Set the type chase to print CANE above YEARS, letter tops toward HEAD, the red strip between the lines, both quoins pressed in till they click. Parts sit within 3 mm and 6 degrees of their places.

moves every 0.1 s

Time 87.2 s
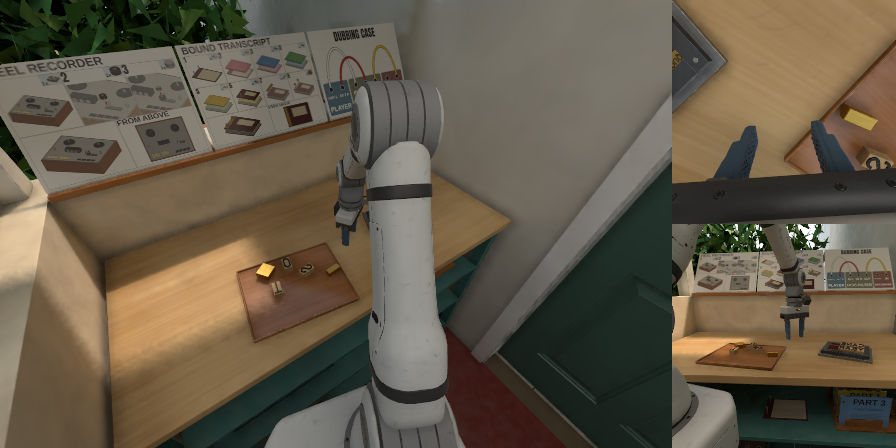C543 R511656403501600501464501407054e518537333

R444503464499524501500
R444506465499523501500
R450510468500521501500
R457512472500518501500
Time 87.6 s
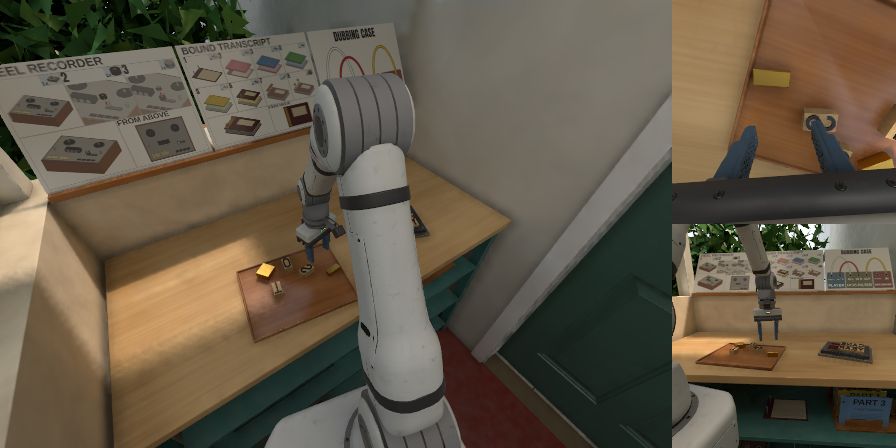C542 R485660387501600501433501426054e507534326

R469512480500513501500
R481509488500508501500
R492505495500504500500
hold
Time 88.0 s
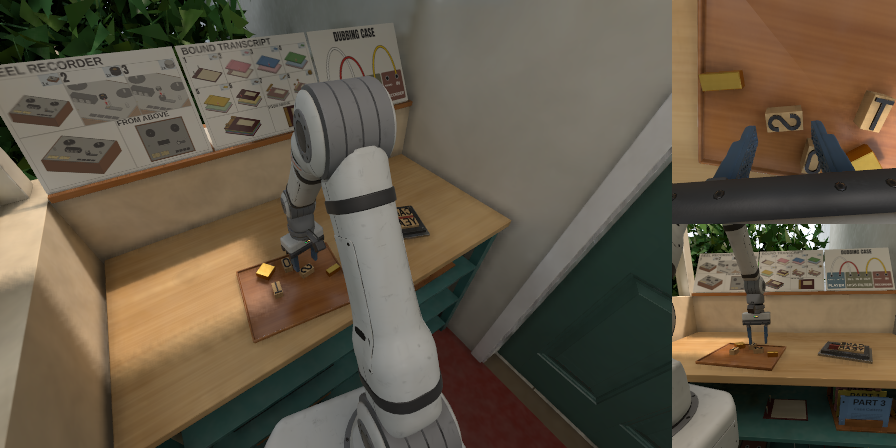C543 R478663382500600501425501434054e502534325

hold
hold
hold
hold
R499503500
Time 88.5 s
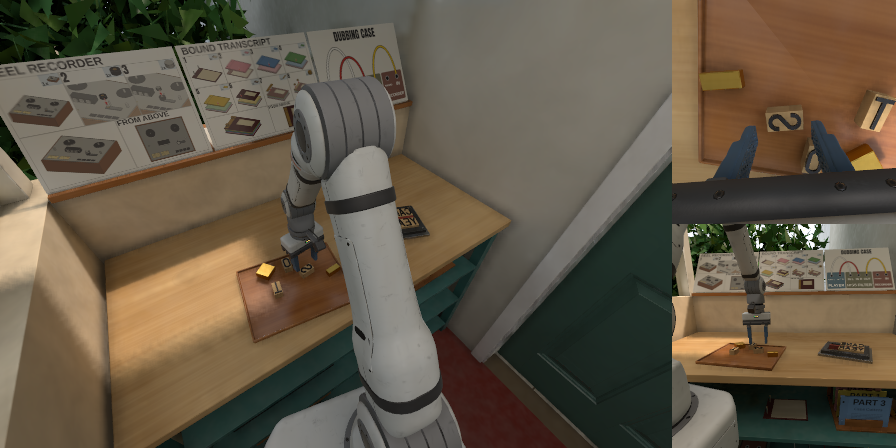C543 R478663382500600501425501434054e502534325

R499507500
R499511500
R500512499499500501500
R500509499
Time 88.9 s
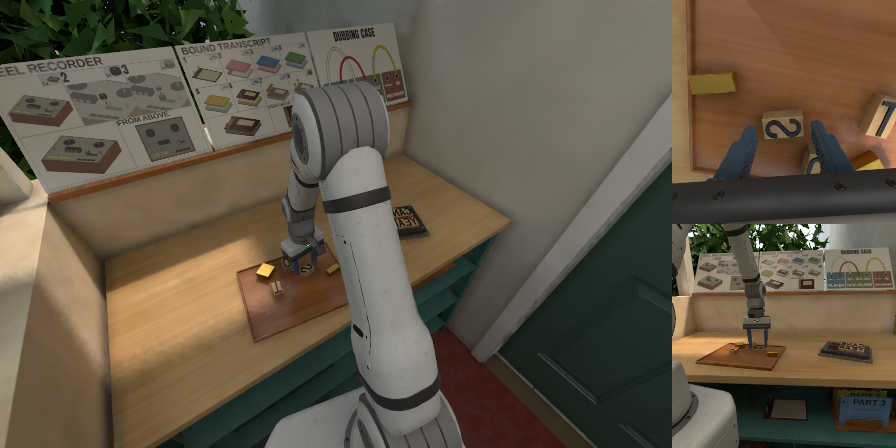C543 R478668382500600500425500434054e501536328

R500505500500500500500
R500502500
R500501500
hold
R500500500500500500481
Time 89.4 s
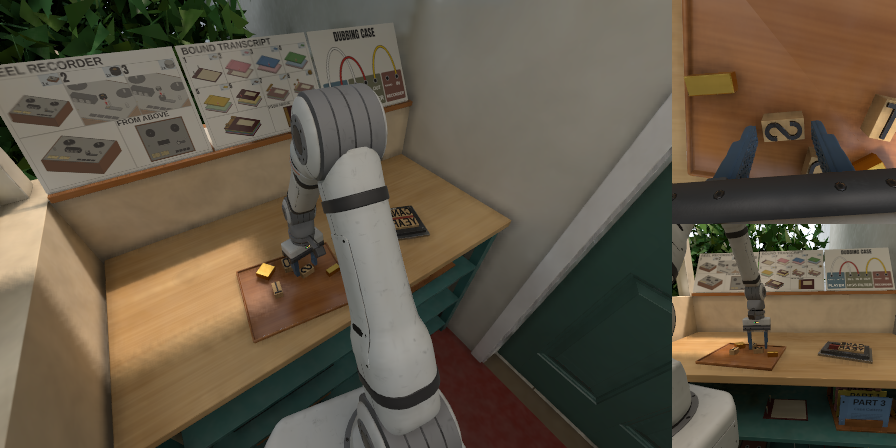C543 R478669382500600500425500434054e501537329

hold
hold
hold
hold
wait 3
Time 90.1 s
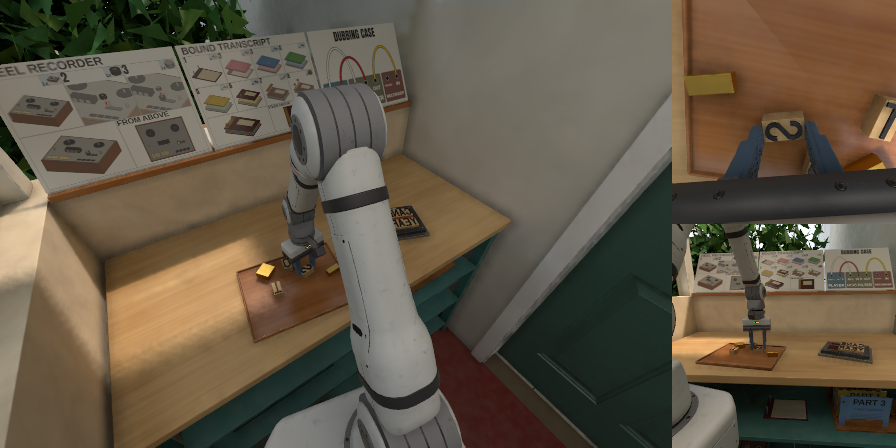C543 R478669382500600500425500434041e501537329

R500491500
R501482501
R506474503500498500500
R513473507500494500500
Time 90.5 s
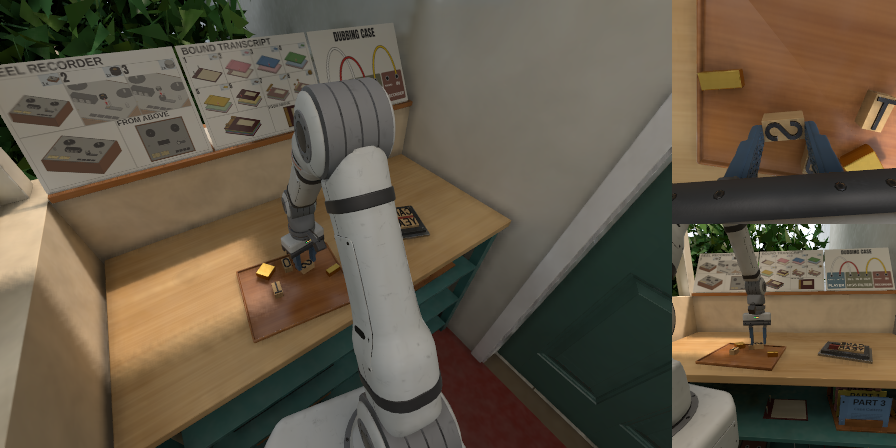C542 R479662383500600500426500433041e503534325

R524478516500489500500
R534486523500484500500
R543494530500480500500
R549498533500478500500
